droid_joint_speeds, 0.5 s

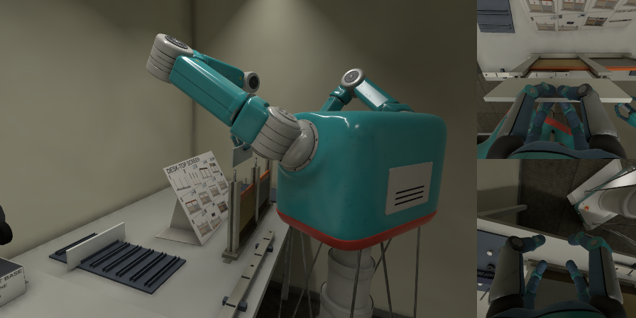R joints 125 45 -138 121 -69 34 152, 382 -198 147, 0 0 -100, -16 99 0, 49, tips 0 -31 123, 32 0 123, 0 31 123, -31 0 123. L joints 120 66 -88 123 -59 82 71, 338 170 346, 0 1 -100, 99 -11 0, 9, tips 0 11 121, 11 0 122, 0 -11 121, -12 0 121. Torso joints 398. Base. Camera -404 637 477, 84 -51 -19, -51 -86 3

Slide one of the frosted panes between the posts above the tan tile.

[0.00, 0.00, 0.00, 0.00, 0.00, 0.00, 0.00, 0.61, 0.000, 0.000, 0.000, 0.000, 0.000, 0.000, 0.000, 0.000, 0.000, 0.000, 0.000, 0.000, -0.06, -0.11, -0.05, 0.06, -0.11, -0.13, 0.12, 1.00, 0.000, 0.000, 0.000, 0.000, 0.000, 0.000, 0.002, 0.000, 0.000, 0.000, 0.000, 0.000, 0.000, 0.000, 0.000, 0.000]
